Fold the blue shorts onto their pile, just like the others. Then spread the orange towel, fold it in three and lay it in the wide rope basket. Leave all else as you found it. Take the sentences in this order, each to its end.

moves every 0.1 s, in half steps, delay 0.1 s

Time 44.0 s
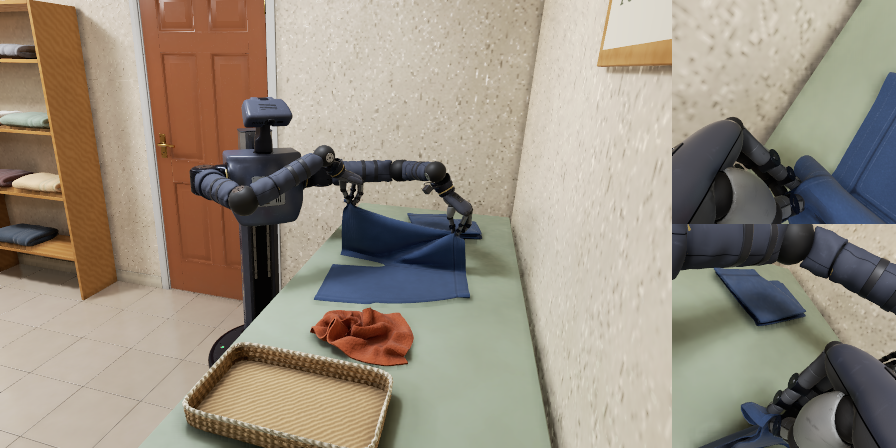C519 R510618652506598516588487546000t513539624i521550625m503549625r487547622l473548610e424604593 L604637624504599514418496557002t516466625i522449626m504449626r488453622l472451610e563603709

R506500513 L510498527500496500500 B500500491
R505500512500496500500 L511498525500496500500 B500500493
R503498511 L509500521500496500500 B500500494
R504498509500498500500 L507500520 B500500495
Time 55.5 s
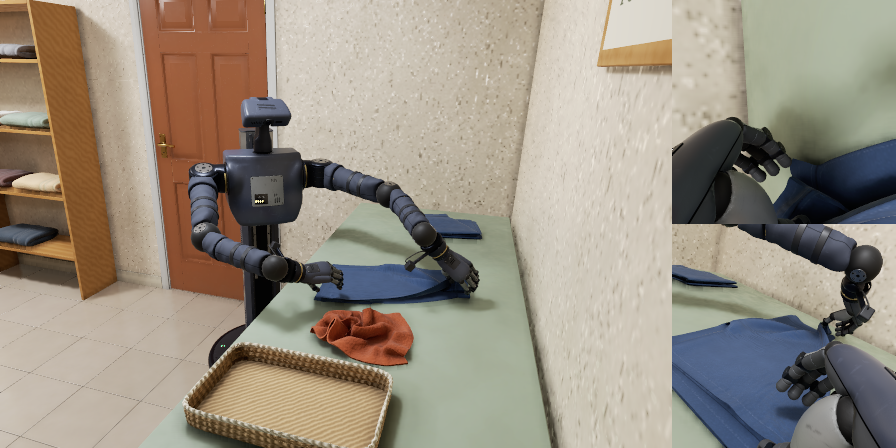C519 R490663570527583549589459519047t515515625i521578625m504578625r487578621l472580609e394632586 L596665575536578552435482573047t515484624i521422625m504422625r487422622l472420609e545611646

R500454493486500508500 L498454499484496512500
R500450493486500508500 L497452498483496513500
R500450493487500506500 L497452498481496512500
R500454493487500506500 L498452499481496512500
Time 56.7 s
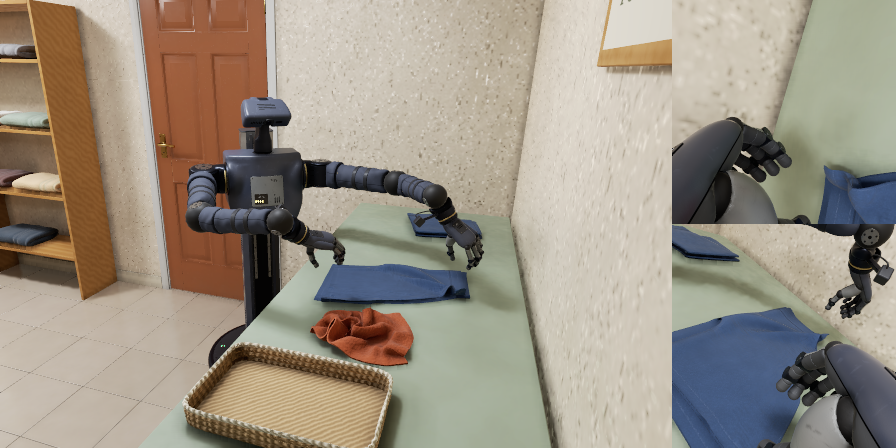C519 R490642566516594530593475527047t515516625i521578625m504578625r487578621l472580609e393615581 L595644573517594529433490573047t515484624i521422625m504422625r487422622l472420609e552603655

R506518497495512504500t500503500i500499500r500497500l500497500 L505516507494498503500t500491500i500508500m500508500r500509500l500508500e510504519
R514536492490524510500t501510499i500495500m500498500 L511532513487496506500t500488500i500511500m500512500r500512500l500512500e518510533
R518546489485530514500t500504500i500498500m500499500e489488496 L514540515483496509500t500488500i500511500m500512500r500512500l500512500
R518544489485530514500t500510498i500494499m500496499 L514540512482496511500t500489500i500511500m500511500r500508500l500507500
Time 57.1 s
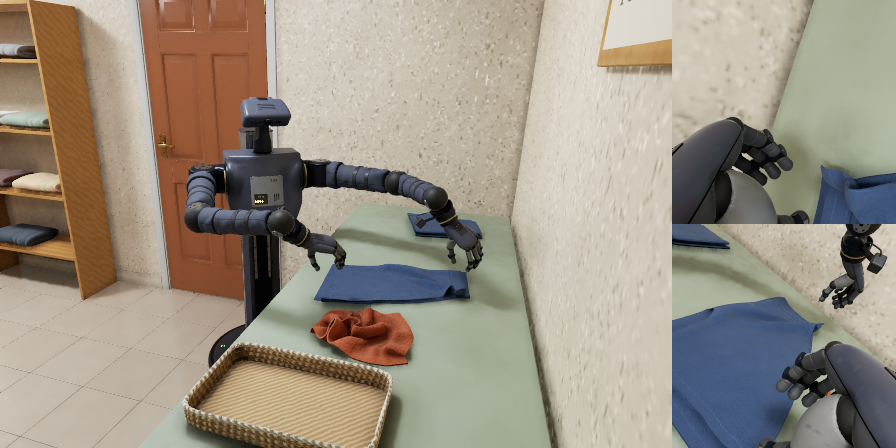C519 R491646565515596525596479519043t515519625i521576625m504578625r487576621l472578609e392615581 L595647574515596525432492573035t515478625i521428625m504428625r487429622l472427609e554604659

R516544488486528513500t499497500i500501500m500499500 L514538512482496511500t500497499i500501500m500501500l501504500
R516544488486528513500i500501500 L514538512483496509500t501487496i500506499m500503499r500504500l501504500
R518544489486528513500t500494501 L514538512483496509500t500499500i500501500m500501500
R518544489486530513500 L513538514483496509500t501491498i500506499m500504499l500502500
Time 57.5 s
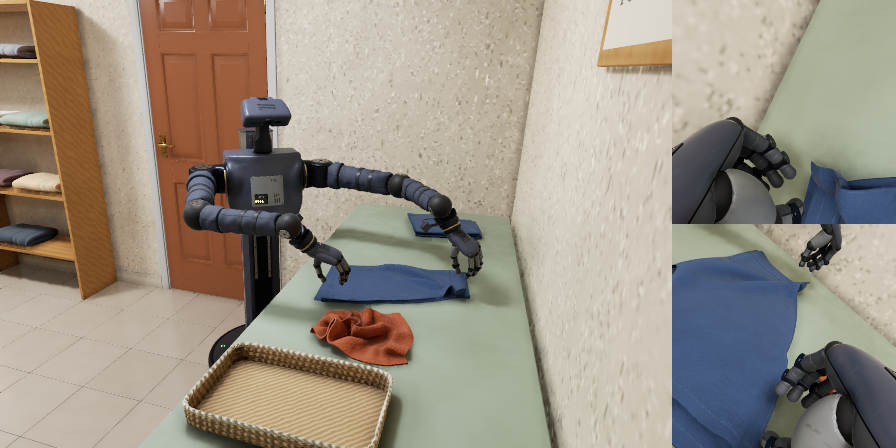C519 R495656562509599512600491500038t515521624i521574625m504575625r487576621l472578609e392612581 L598656576508599513430496572017t515468623i521436625m504436625r487437622l473435609e557608666

R518546489488530514500 L514538515483496509500t499504502i500500501m500502501
R517542491489526512500 L514538512485498510500t500496499i500503500m500502500
R510536494492516507500 L509534508492498507500t501487496i499507498m500504499
R502532497 L502530504t500503501i500500501m500501500
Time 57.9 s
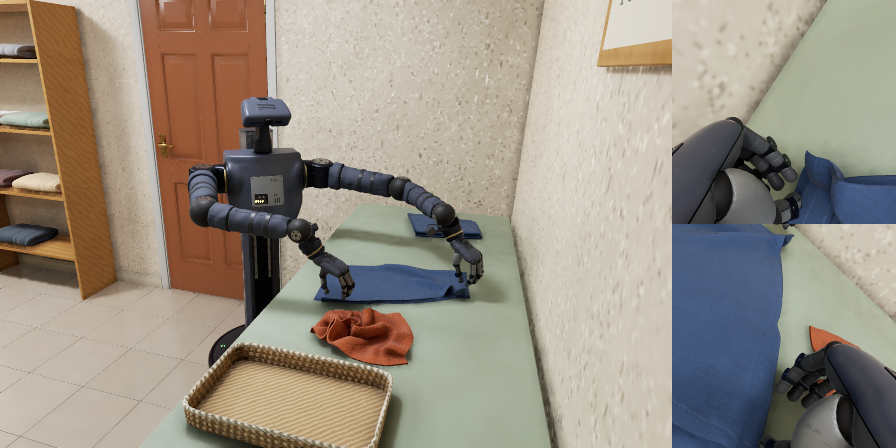C519 R498665559501600502598499479042t515519624i521575625m504576625r487576621l472578609e397610582 L601664579501600501429500570010t515464623i521439625m504439625r487438622l473437609e559613673

R498526499e499506502 L498524499i500498501m500499501
R498520499 L498520499t499510503m500498501
R500514500 L500514500
R501510503 L500510500
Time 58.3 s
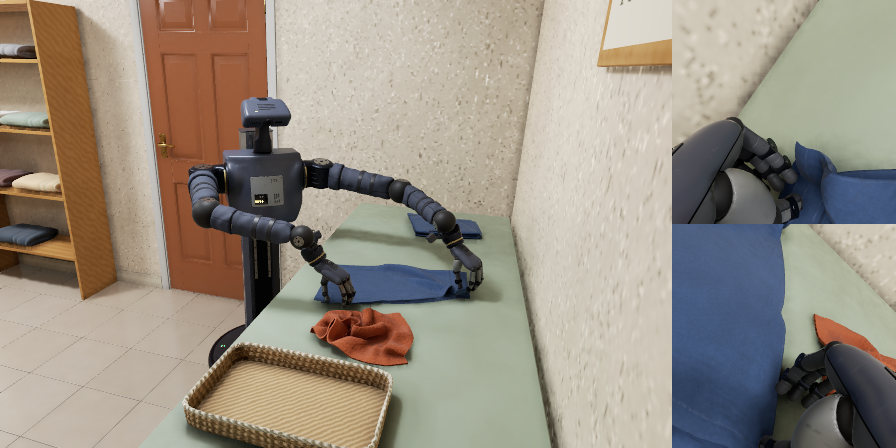C519 R499671559500600500597500477042t515519624i521575625m504576625r487576621l472578609e398611582 L601670579500600500428500570011t515466624i521440626m504440625r487438622l473437609e559615673

R499506502 L498506499
hold
Lt500501500
Li500499500
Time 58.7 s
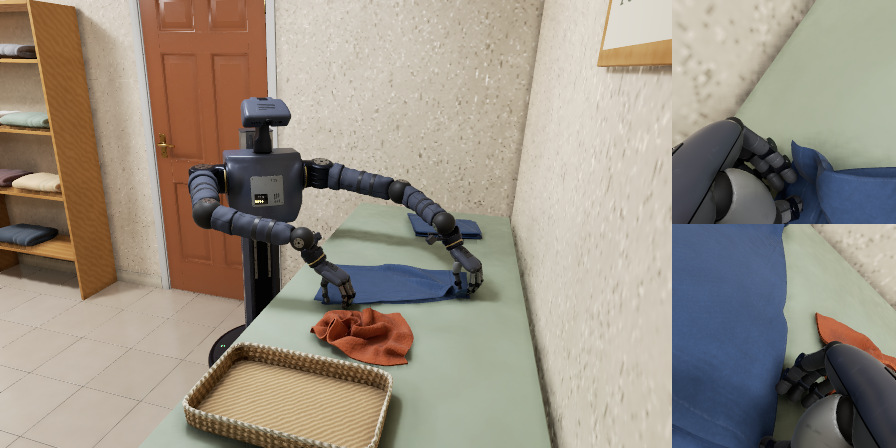C519 R499672559500600500597500477042t514519624i521575625m504576625r487576621l472578609e399612583 L601671579500600500428500570011t515466624i521440626m504439625r487438622l473437609e559616673

L500502500t500502500
R496504502
R493504505
R489504507t501499500 Lt500502501
R485504510
R483504509
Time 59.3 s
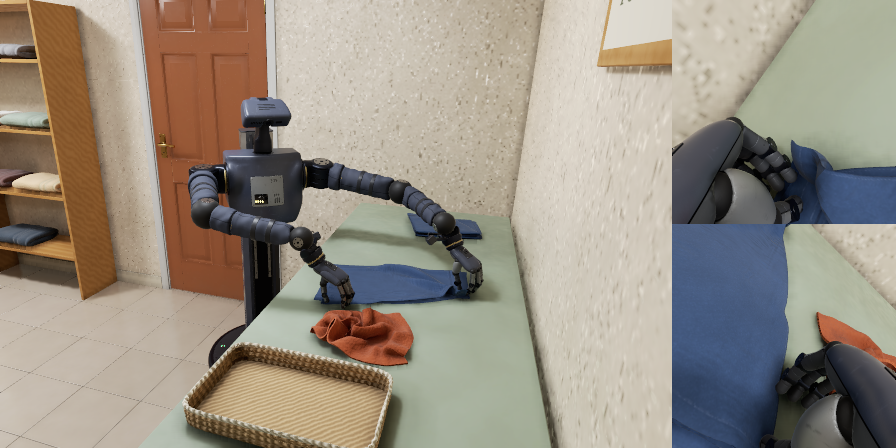C519 R498672560500600500597500477040t514520624i521575625m504576625r487576621l472578609e397612582 L601671579500600500428500570012t515466624i521439625m504439625r487438622l473437609e559616673

R483504509t501497500
R483504509 Li501500500
R483504509
R484504507t501496501 Lt500503501
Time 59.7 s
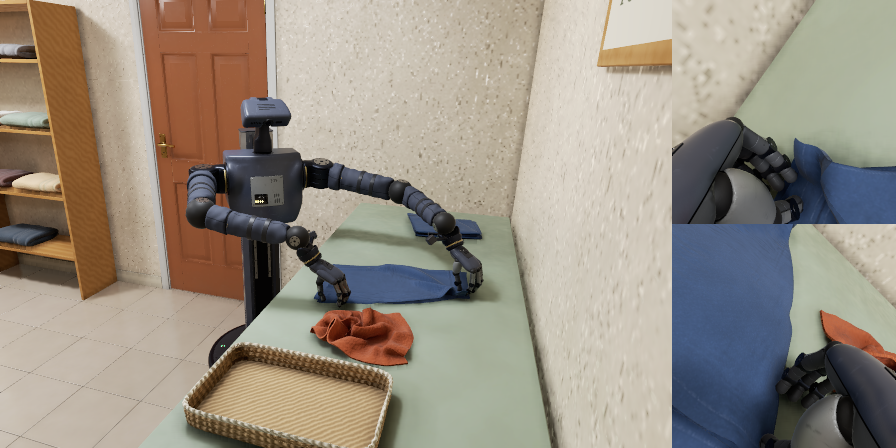C519 R495672562500600500597500477040t515520624i521576625m504576625r487576621l472578609e393611581 L601671579500600500428500570012t515466624i521440625m504439625r487438622l473437609e559616673

R488504505i501499500
R492504502 Lt499503501
Li499499500
R497504501t500496500i500499500 Lt499502500
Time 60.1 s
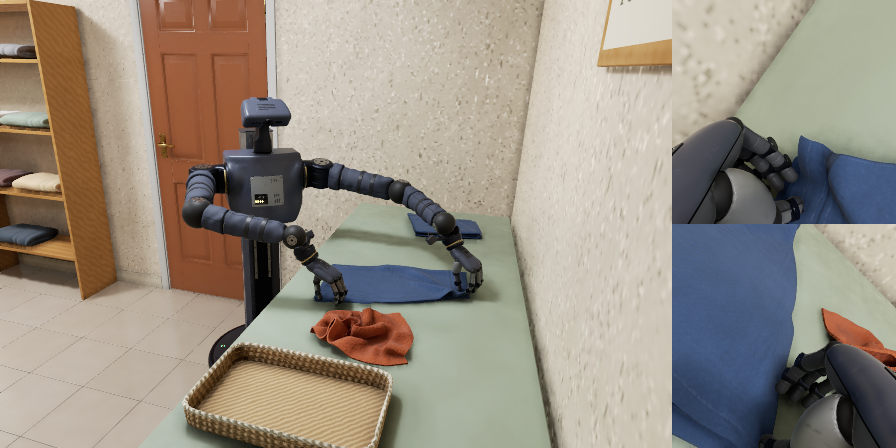C519 R493672563500600500597500477041t516520624i521575625m504576625r487576621l472578609e391611581 L601671579500600500428500570013t515467625i522440625m504439625r487438622l473437609e559616673

hold
Rt500495500
Rt499493500i499503500m500502500r500503500l501503500 Lt500504500i500498500m500498500r500498500l500498500
R497498501t499488500i499508500m500507500r500507500l501505500 L500494500t500514500i500490500m500489500r500491500l500491500
R497488501t499487500i500510500r500507500l501505500 L500486500t500523499i500484500m500488500r500488500l499485500
R498472499t500489500i500509500l500505500 L500470500t500523499m500487500l500486500
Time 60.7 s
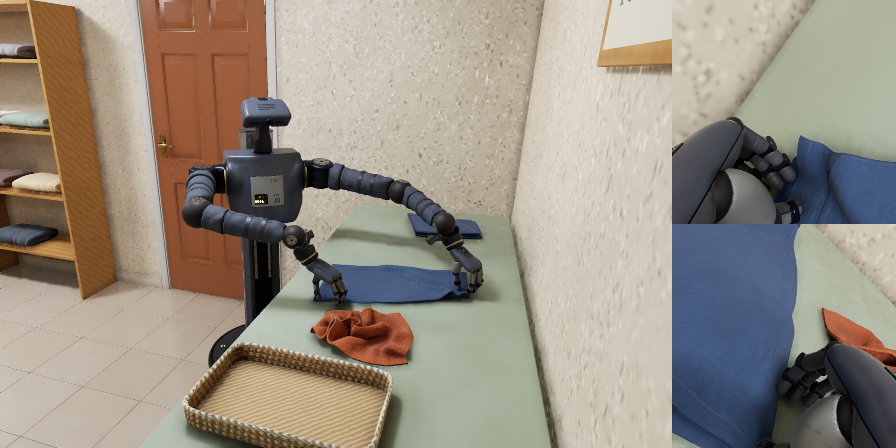C519 R492672563500600500597500477048t515515624i521577625m504578625r487578621l473580609e391611581 L601671579500600501428499570019t515470624i521436625m504437625r487436622l472434609e559616673

R500458500t500499500i500502500 L497456501t500512499m500491500r500491500
R494452494500506500500t500504500i500499500e492468498 L486452496498506499500t500499500
R486456488500512500500t500506500i500498500e487466495 L472458493498512499500t500494501
R480462479500514500500e483470497 L459462488500516500500e502490504
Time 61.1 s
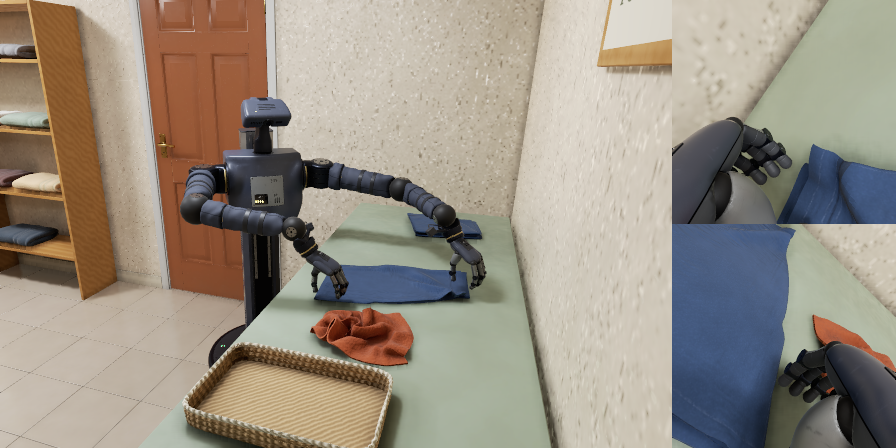C519 R492664562500600500597500476061t515507624i521584625m504582625r487583621l473585609e390606580 L600663579500600500430500571052t515490624i521423625m504423625r487423622l472420609e560613674

R479464476500516500500i500499500 L452464486500518500500e503486502
R477466475500518500500 L447468483500520500500e502488501
R474468473500520500500 L446468485500522500500e501490498
R470470471500522500500 L440472484502524501500e499490497
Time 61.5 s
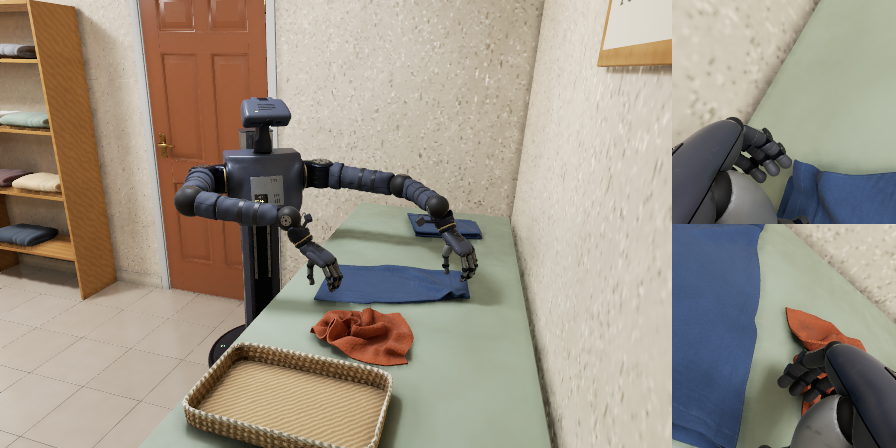C519 R488656557500600500593500464057t515511624i521583625m504582625r487583621l473585609e386600580 L590655576501600500439501579047t515485625i521423625m504422625r487422622l472420609e560610675

R471474470500522500500 L437474482500524500500
R469474466500524500500 L431474479499526502500
R469476466499526502500 L427476479499528502500
R467476465499528502500 L424478479500530500500
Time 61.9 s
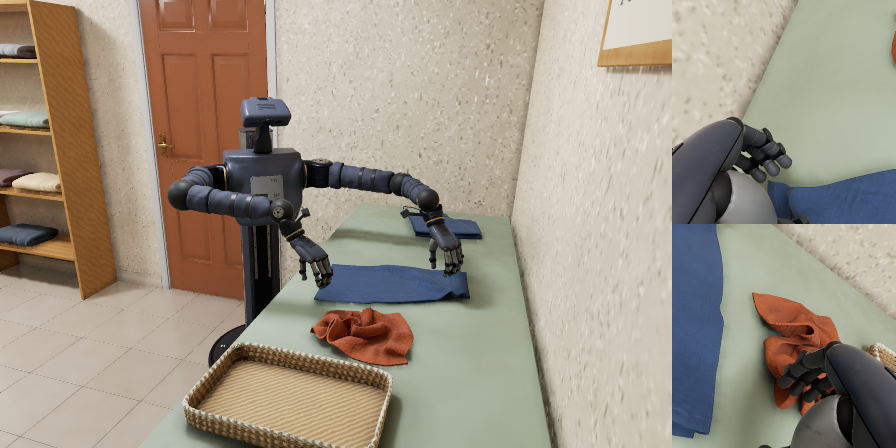C519 R482650551500600500586500449057t515511624i521583625m504582625r487583621l473585609e382596579 L577650572500600500455500589047t515484625i521423625m504422625r487422622l472420609e560609674

R465478464500528500500 L422480478500530500500
R463482460500528500500 L422480476500530500500
R461484459500528500500 L417482475502532501500e491494476
R461484459500530500500 L415484476502534501500e488492468
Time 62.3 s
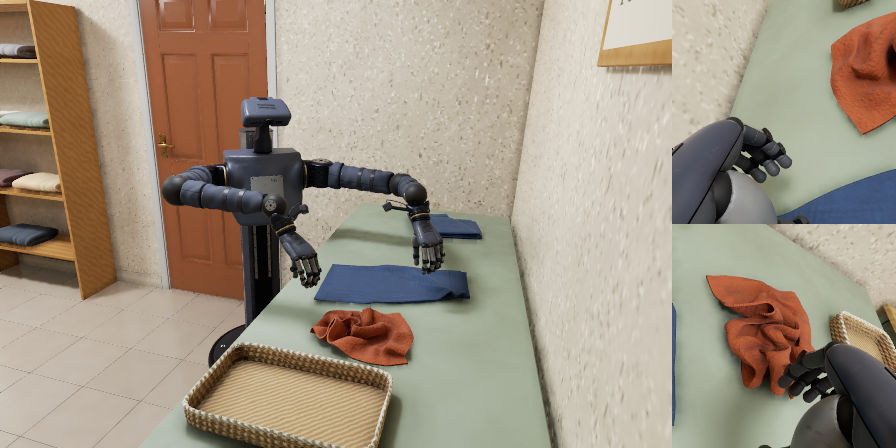C519 R474646543500600500574500432057t515511624i521583625m504582625r487583621l473585609e378593580 L561645567501600500476500597047t515484625i521423625m504422625r487422622l472420609e559609670

R461484459500532500500 L413486475500534500500e487494470
R461486459499532502500 L413488475499534502500
R462488457500532500500e494484503 L413488475499534502500
R460490456500532500500 L413490475500534500500
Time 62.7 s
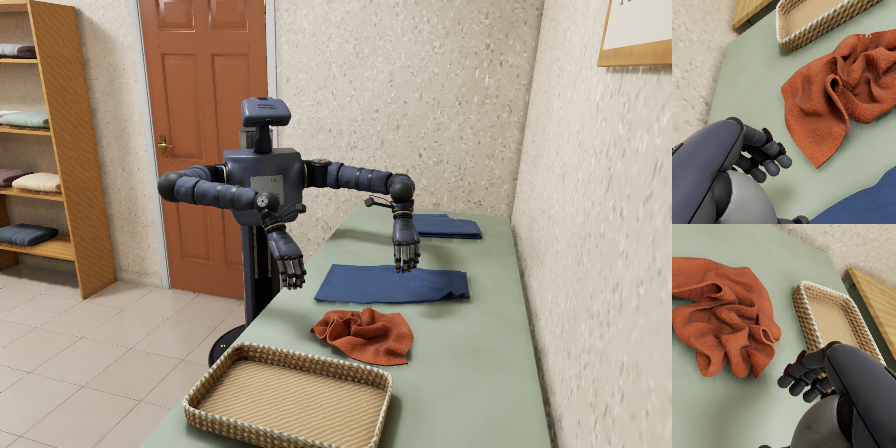C519 R466642534500600500556500417057t515511624i521583625m504582625r487583621l473585609e375590580 L542642561500600500501500600047t515484625i521423625m504422625r487422622l472420609e556607663

R460490456500532500500 L411490474500534500500
R459492458499530502500 L411490474500534500500
R461492459499530502500 L413492475500534500500
R463492460500530500500 L415494476500534500500e469494454
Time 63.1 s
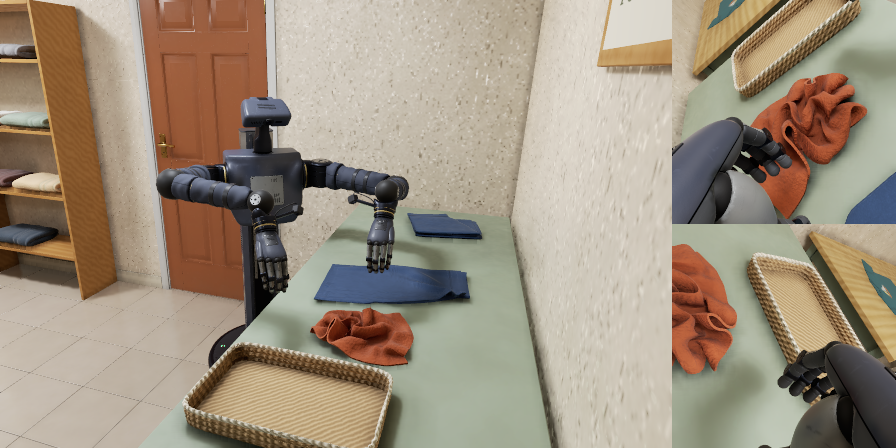C519 R458640525500600500535500406057t515511624i521583625m504582625r487583621l473585609e374588580 L523640556500600500526500597047t515484625i521423625m504422625r487422622l472420609e551608654

R463494460500530500500 L417496475499532502500
R463494460500530500500 L419494476499532502500
R464496463500530500500 L421496477500530500500
R465498464499528502500 L422496478500530500500
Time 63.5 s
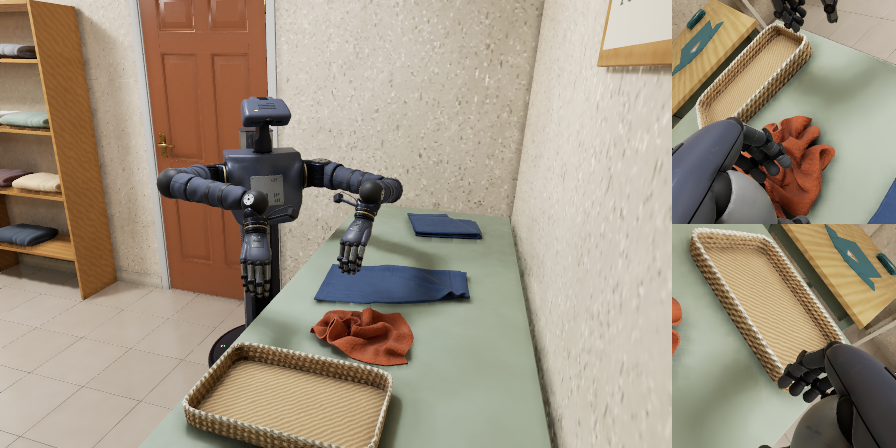C519 R450639516500600501513500401057t515511624i521583625m504582625r487583621l473585609e375588580 L505639550500600500549500587047t515484625i521423625m504422625r487422622l472420609e544607644

R467498465499526502500 L425496478500528500500
R469498466500524500500e515496502 L430498481500528500500
R471498467498524499500 L435498481500526500500
R471496470497522501500 L437498482500524500500
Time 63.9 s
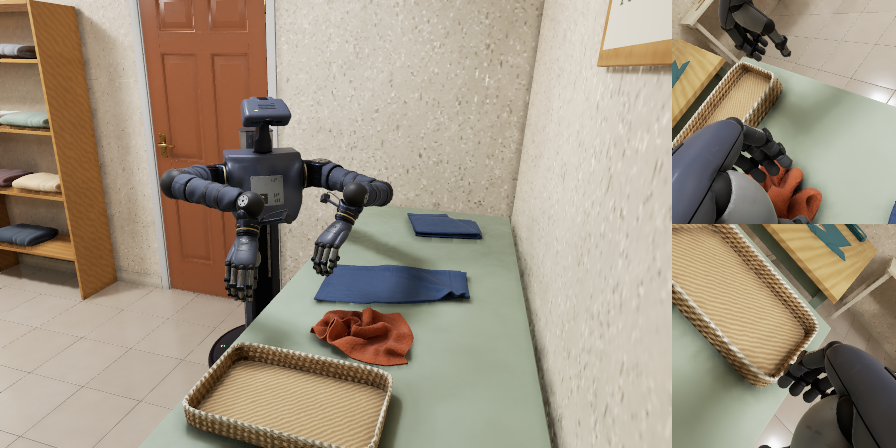C519 R442639508500600501494501400057t515511624i521583625m504582625r487583621l473585609e378588580 L489638546500600500566500575047t515484625i521423625m504422625r487422622l472420609e534608634

R472498472499522502500 L440498484500522500500e455490470
R476500474500520500500 L444500484499522502500
R479500476500518500500 L451500485499520502500
R480498479500516500500 L454500487500518500500
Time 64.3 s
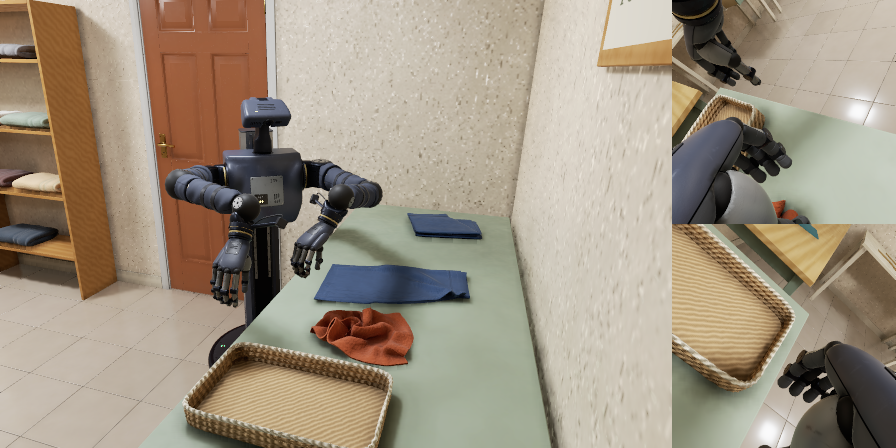C519 R437638502500600500478500403057t515511624i521583625m504582625r487583621l473585609e381589580 L477638542500600500578500562047t515484625i521423625m504422625r487422622l472420609e524606627

R483498481500514500500 L459498490500516500500
R489498487500510500500 L473498494
hold
R500500500
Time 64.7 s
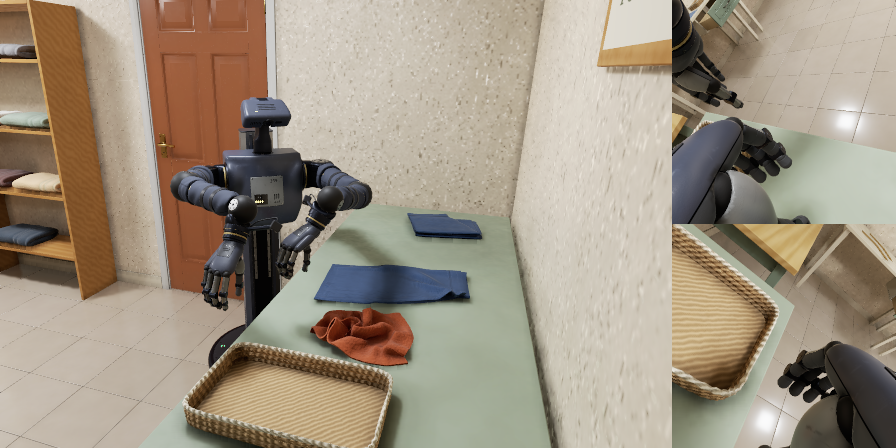C519 R433638498500600500468500405057t515511624i521583625m504582625r487583621l473585609e385590581 L468638539500600500585500553047t515484625i521423625m504422625r487422622l472420609e516606622

hold
L500500500
B495500500
B484500500
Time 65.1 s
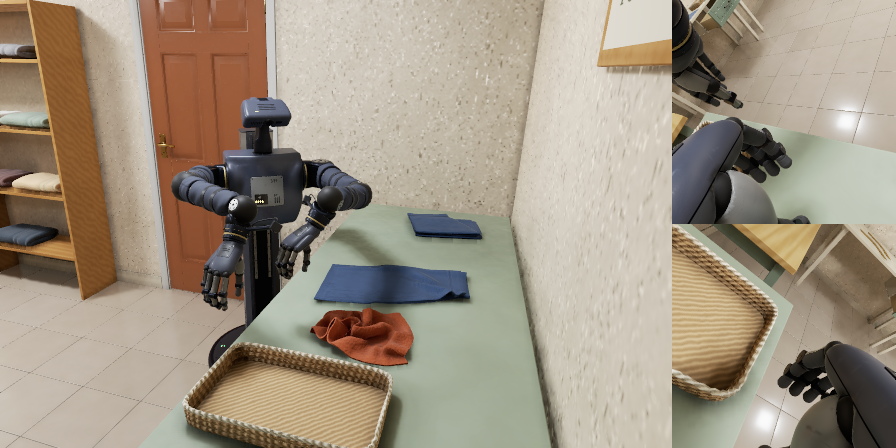C519 R433638498500600500468500405057t515511624i521583625m504582625r487583621l473585609e385590581 L468638539500600500584500554047t515484625i521423625m504422625r487422622l472420609e516606622

B471500500
R498492511 L497492510498502499500 B459500500
B449500500
B441500500
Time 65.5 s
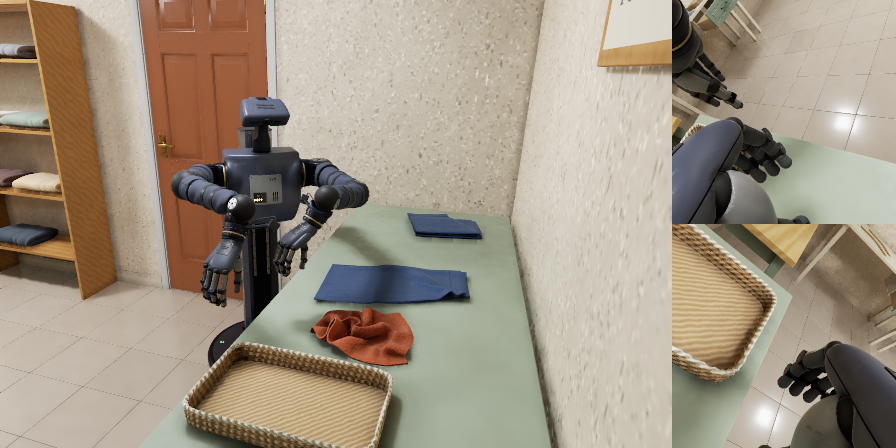C519 R430639507500600501468501405057t515511624i521583625m504582625r487583621l473585609e381590591 L465639548500600501585500553047t515484625i521423625m504422625r487422622l472420609e512606633

L498496508 B437500501
B436500501
B438500501
B443500500
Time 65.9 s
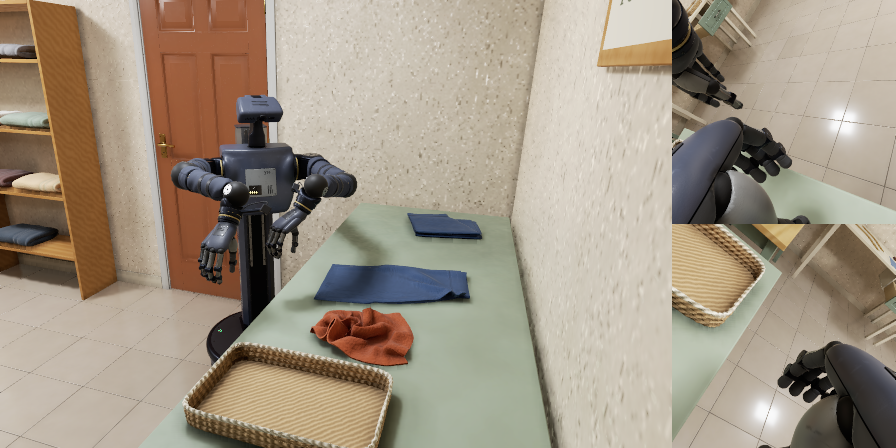C519 R421637534500600500468500405057t515511624i521583625m504582625r487583621l473585609e373590616 L456637575500600500585500553047t515484625i521423625m504422625r487422622l472420609e504606658

B451500500
B461500500
B473500500
B486500500
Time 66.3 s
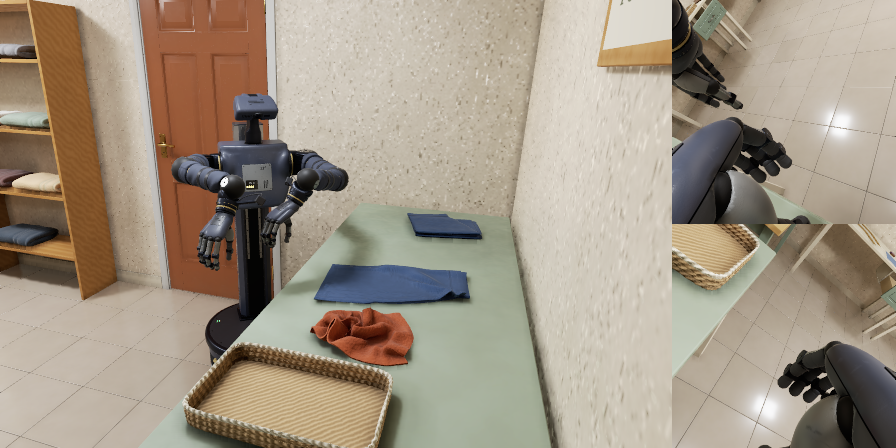C519 R414637554500600500468500405057t515511624i521583625m504582625r487583621l473585609e366590636 L449637596500600500585500553047t515484625i521423625m504422625r487422622l472420609e497606678

B496500504
B500500513
B501500526
R505498503 L502498504 B500500539
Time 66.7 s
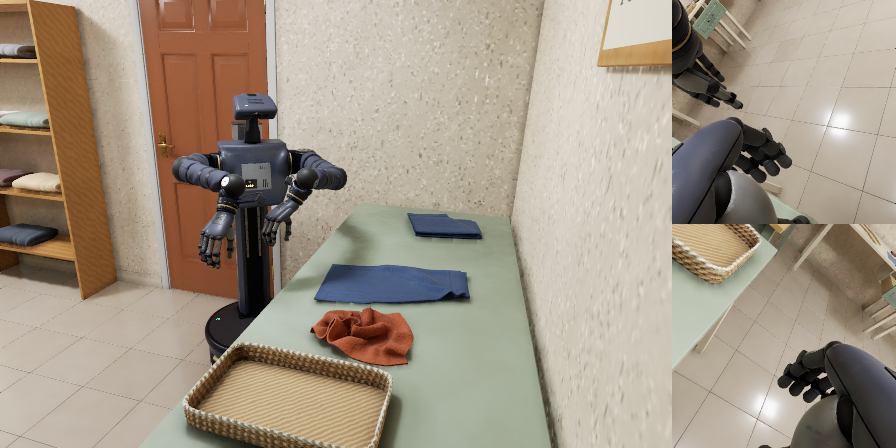C519 R416638557500600500469500405057t515511624i521583625m504582625r487583621l473585609e367590639 L451638599500600500584500554047t515484625i521423625m504422625r487422622l472420609e497606683

L504498505 B500500551
L505500503 B500500560
R502500501 L504500500500498500500 B500500567
R502500501 B500500573
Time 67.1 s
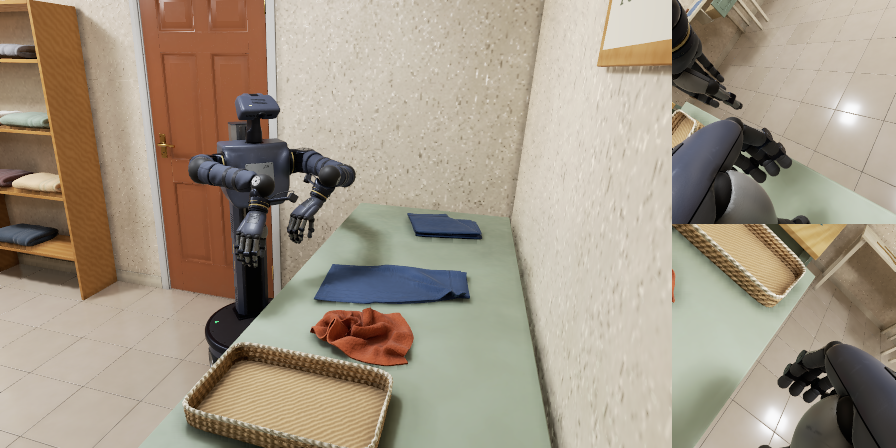C519 R444638561500600500483500401057t515511624i521583625m504582625r487583621l473585609e384590635 L473638608500600500576500566047t515484625i521423625m504422625r487422622l472420609e506606697

L501498503 B500500577
B500500578
R502498501 B500500577
B500500574
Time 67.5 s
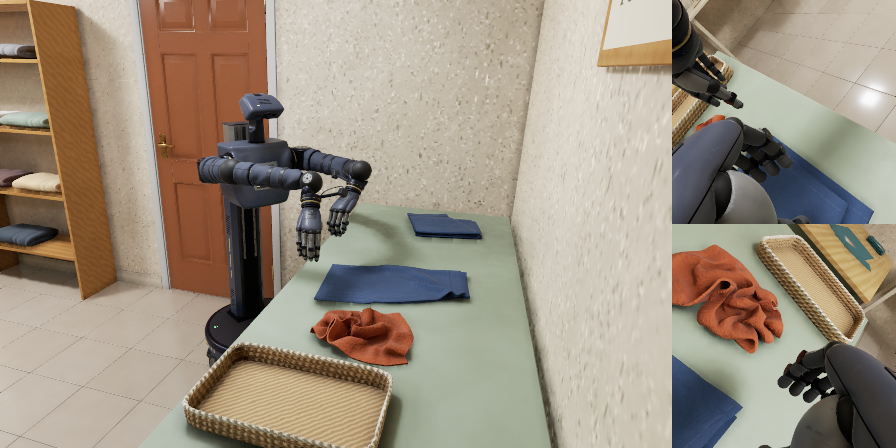C519 R487638575500600500505500400057t515511624i521583625m504582625r487583621l473585609e411590634 L504638627500600500558500581047t515484625i521423625m504422625r487422622l472420609e517606722

B500500568
B500500560
B500500551
R497500498 L497500498 B500500540
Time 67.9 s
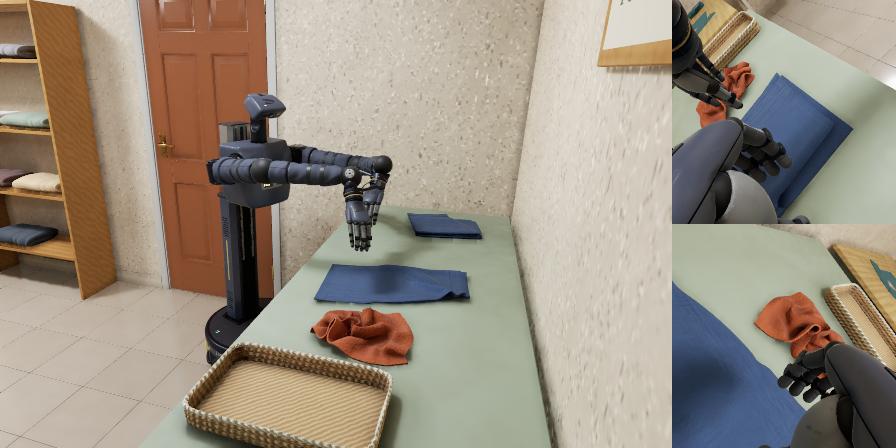C519 R522638596500600500525500403057t515511624i521583625m504582625r487583621l473585609e436590639 L528638651500600500541500591047t515484625i521423625m504422625r487422622l472420609e521606746

R495500497 B500500528
L498500496 B500500515
R496500495 L496500495500502500500
hold
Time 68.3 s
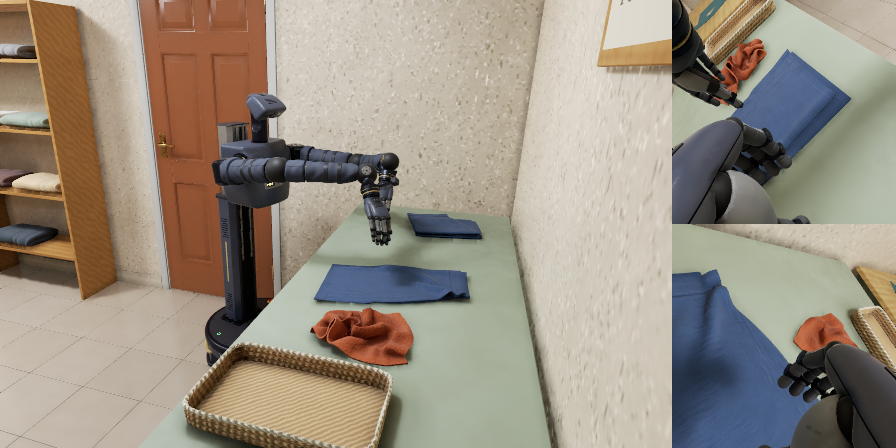C519 R535638608500600500534500406057t515511624i521583625m504582625r487583621l473585609e446590642 L537638662500600500532500595047t515484625i521423625m504422625r487422622l472420609e521606757

R498500499
hold
L502498501
hold
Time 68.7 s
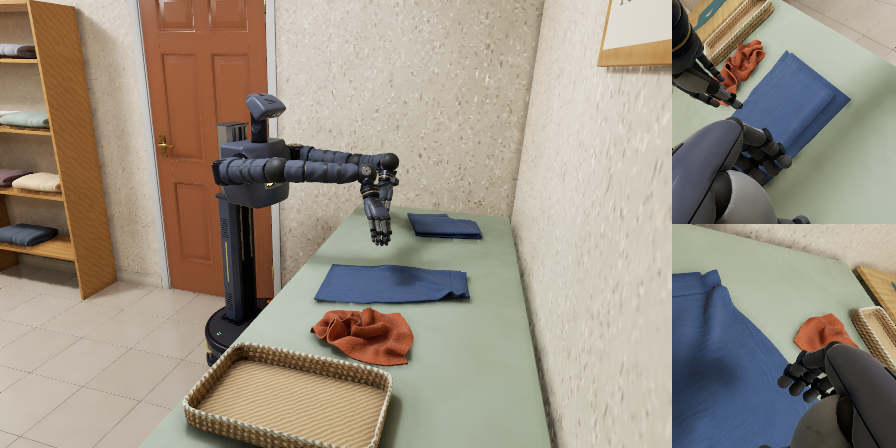C519 R535638607500600500534500406057t515511624i521583625m504582625r487583621l473585609e445590642 L536638662500600500533500594047t515484625i521423625m504422625r487422622l472420609e521606756

hold
hold
hold
B501500500
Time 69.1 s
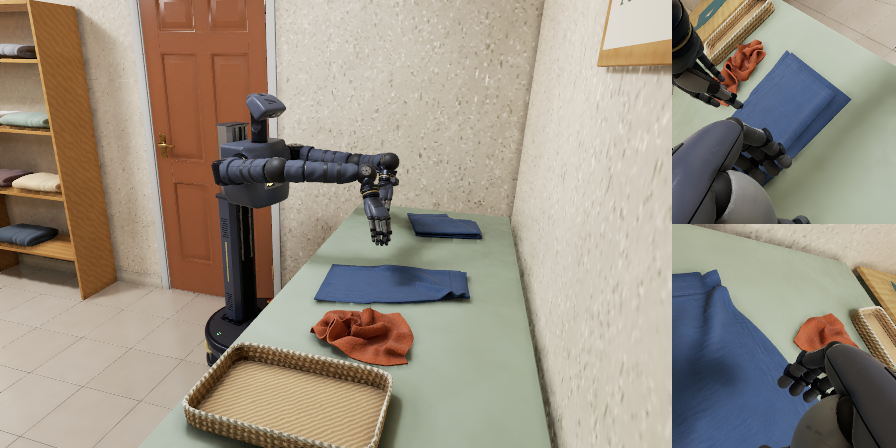C519 R535638607500600500534500406057t515511624i521583625m504582625r487583621l473585609e445590642 L536638662500600500533500594047t515484625i521423625m504422625r487422622l472420609e521606756

B508500500
B521500500
B536500500
B547500500
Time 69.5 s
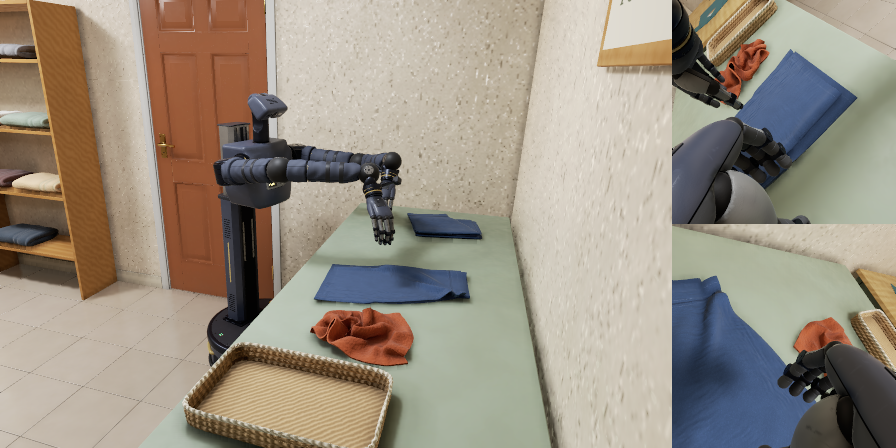C519 R539637605501600500534500406057t515511624i521583625m504582625r487583621l473585609e449590640 L540637659500600499533500594047t515484625i521423625m504422625r487422622l472420609e524606754

B553500500
B554500500
B551500500
B542500500
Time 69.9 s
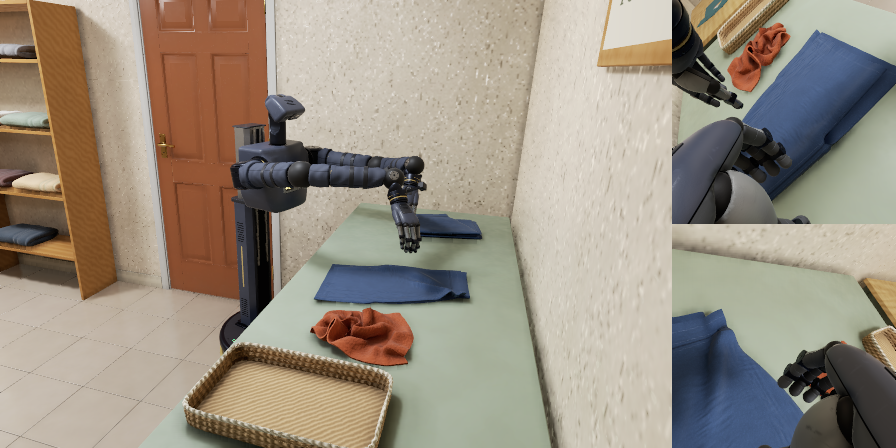C519 R559639592500600500534500406057t515511624i521583625m504582625r487583621l473585609e467590628 L560638646500600500533500594047t515484625i521423625m504422625r487422622l472420609e542606742

B529500500
B514500500
B503500492
B499500476
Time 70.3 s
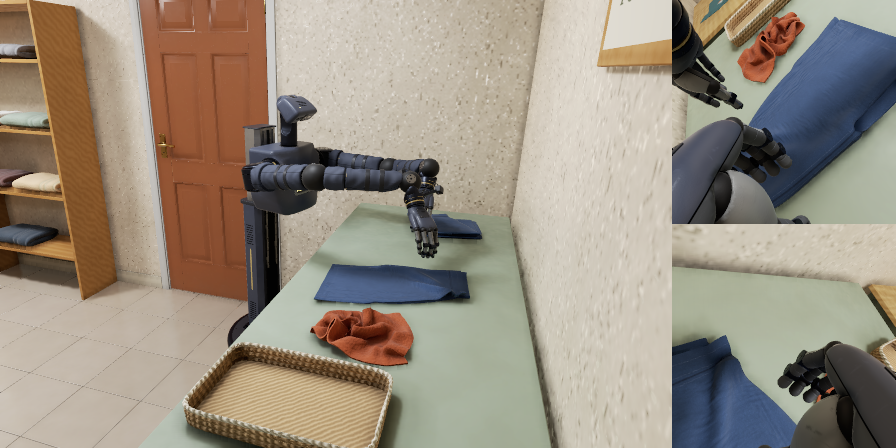C519 R569639586499600501534501406057t515511624i521583625m504582625r487583621l473585609e478590621 L570639640499600500533500594047t515484625i521423625m504422625r487422622l472420609e553606735

R487490502 L488492505 B499500458
R492498493 L494498494 B499500451
B500500456
R504506498 B501500473
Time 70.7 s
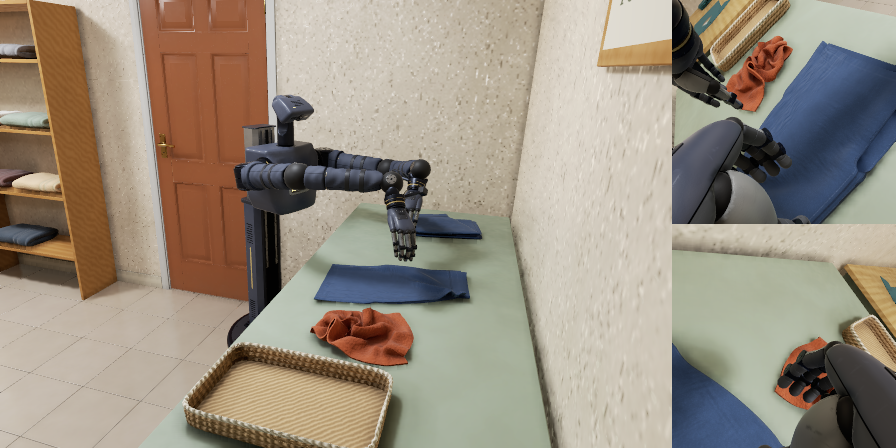C519 R548638572500600500523500403057t515511624i521583625m504582625r487583621l473585609e466590617 L556638626500600500544500590047t515484625i521423625m504422625r487422622l472420609e552606723

R503496506 L503498506
R506494510 L504496509
hold
hold
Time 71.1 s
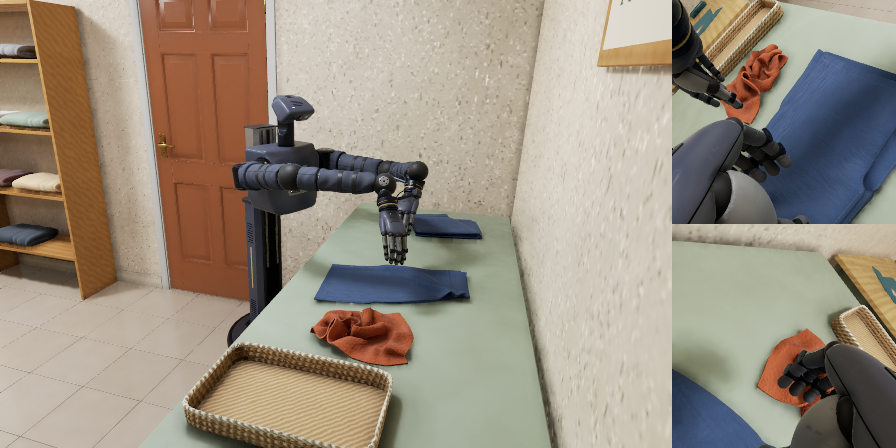C519 R544638569500600500520500402057t515511624i521583625m504582625r487583621l473585609e460590616 L553638622500600500547500588047t515484625i521423625m504422625r487422622l472420609e552606717

hold
hold
hold
hold
